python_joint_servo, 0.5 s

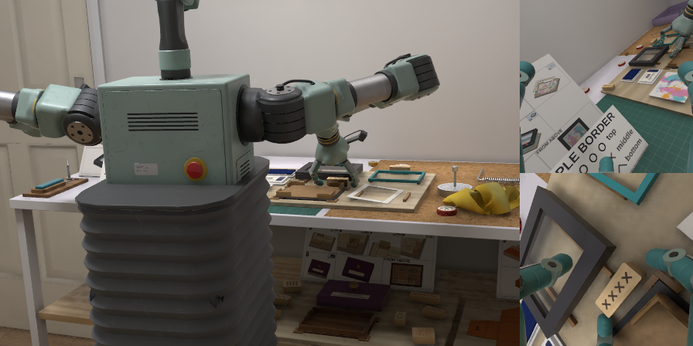R joints 102 47 -119 119 -155 76 71, 564 -245 841, 60 -5 -80, -79 8 -60, 84, tips 0 -45 146, 46 24 146, -46 24 146. L joints 30 103 -48 123 22 32 143, 434 317 1029, 65 -75 -10, -74 -66 11, 142, tips 0 82 147, 71 -41 147, -71 -41 147. Torso joints 267. Base. Camera -1410 -550 1313, 94 25 -22, 25 -97 -5
right.servo_j([1.779, 0.826, -2.072, 2.083, -2.697, 1.329, 1.241])
right.gripper.move(0.084)
right.move_thumb(0.000, -0.045, 0.146)
right.move_index(0.046, 0.024, 0.146)
right.move_middle(-0.046, 0.024, 0.146)
left.servo_j([0.517, 1.791, -0.836, 2.155, 0.380, 0.552, 2.489])
left.gripper.move(0.142)
left.move_thumb(0.000, 0.082, 0.147)
left.move_index(0.071, -0.041, 0.147)
left.move_middle(-0.071, -0.041, 0.147)
torso.move(0.267)
base.move(0.000, 0.000, 0.000)

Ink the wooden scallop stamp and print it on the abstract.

right.servo_j([1.771, 0.833, -2.072, 2.102, -2.772, 1.341, 1.276])
right.gripper.move(0.083)
right.move_thumb(0.000, -0.048, 0.146)
right.move_index(0.043, 0.025, 0.146)
right.move_middle(-0.043, 0.025, 0.146)
